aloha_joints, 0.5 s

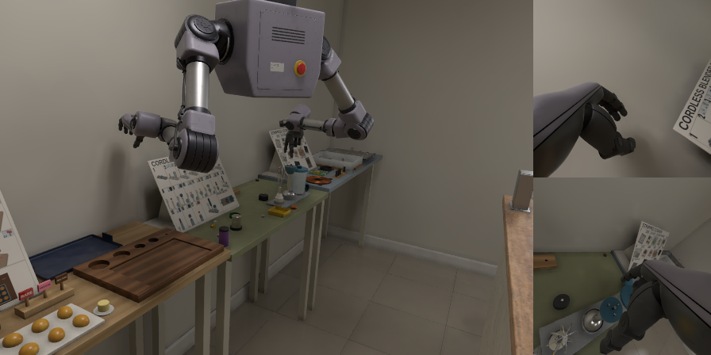R joints -18 41 114 11 -66 54, 403 -479 1026, 0 2 -100, 85 -53 -1, 71, tips 15 -12 123, 26 105 124, 5 44 75, -11 40 66, -27 38 59. L joints -40 17 139 0 -19 5, 370 280 1144, 67 -2 -74, -72 22 -66, 40, tips 15 -19 124, 23 -74 125, 5 -75 125, -13 -75 122, -34 -75 109. Torso joints 648. Base. Camera -985 782 1393, 75 -61 -26, -62 -78 6
[-0.700, 0.300, 2.423, 0.002, -0.334, 0.094, 0.42, 0.015, -0.019, 0.124, 0.023, -0.074, 0.125, 0.005, -0.075, 0.125, -0.013, -0.075, 0.122, -0.034, -0.075, 0.109, -0.317, 0.724, 1.983, 0.192, -1.144, 0.937, 0.74, 0.015, -0.012, 0.123, 0.026, 0.105, 0.124, 0.005, 0.044, 0.075, -0.011, 0.040, 0.066, -0.027, 0.038, 0.059, 0.648, 0.000, 0.000, 0.000]

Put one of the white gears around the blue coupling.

[-0.699, 0.300, 2.423, 0.003, -0.335, 0.094, 0.42, 0.015, -0.019, 0.124, 0.023, -0.074, 0.125, 0.005, -0.074, 0.125, -0.014, -0.075, 0.122, -0.034, -0.075, 0.110, -0.451, 0.716, 2.158, 0.194, -1.094, 0.860, 0.56, 0.015, 0.001, 0.124, 0.025, 0.094, 0.126, 0.005, 0.044, 0.074, -0.012, 0.040, 0.066, -0.027, 0.038, 0.059, 0.648, 0.000, 0.000, 0.000]
